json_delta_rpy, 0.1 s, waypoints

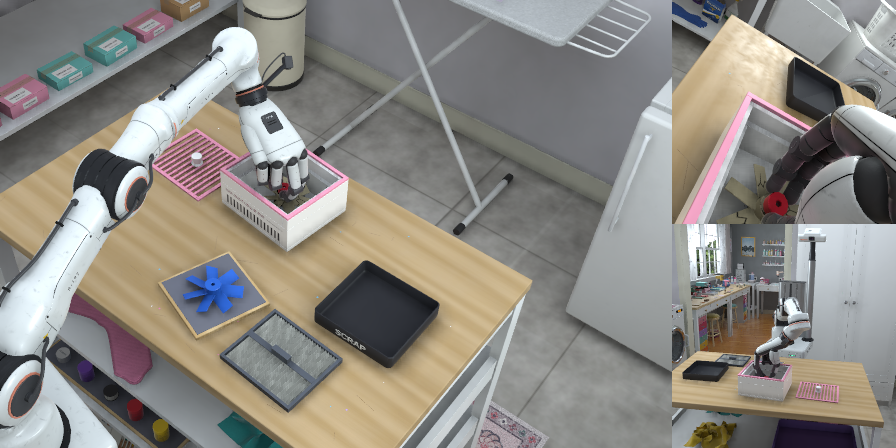R 760 141 68, 1 0 -100, -11 -99 0, 19, tips 22 46 176, 34 86 178, 9 86 177, -14 57 89, -30 56 80. Base. Camera -117 -863 1318, 50 49 -71, 73 -68 6

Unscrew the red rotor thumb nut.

{"arm": {"position": {"x": -0.3, "y": 0.1, "z": 0.6}, "rotation": {"roll": 0.0, "pitch": 0.2, "yaw": 25.2}, "grip": 0.02, "thumb": {"thumb_x": 1.1, "thumb_y": 11.9, "thumb_z": -2.4}, "index": {"index_x": -0.9, "index_y": -5.1, "index_z": -1.5}, "middle": {"middle_x": 0.0, "middle_y": -4.1, "middle_z": -1.0}, "ring": {"ring_x": 0.2, "ring_y": 1.5, "ring_z": -7.9}, "little": {"little_x": -0.2, "little_y": 1.9, "little_z": -5.5}}, "base": {"forward": 0.3, "left": 0.5, "turn_left": 0.0}}
